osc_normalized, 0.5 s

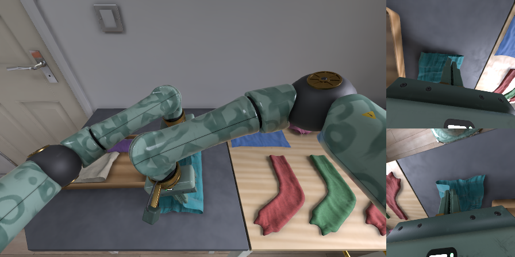R 383 28 69, 1 -24 -97, -2 97 -24, 2. L 591 24 69, 11 -24 -97, -1 -97 24, 2. Base. Head 0 42. Camera 193 0 499, 74 0 -67, 0 -100 0

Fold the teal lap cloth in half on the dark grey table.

[-0.005, 0.126, -0.136, -0.057, 0.008, 0.011, 0.93, -0.007, 0.126, -0.140, -0.066, 0.031, -0.005, 0.94, 0.000, 0.000, 0.000, 0.000, 0.000]
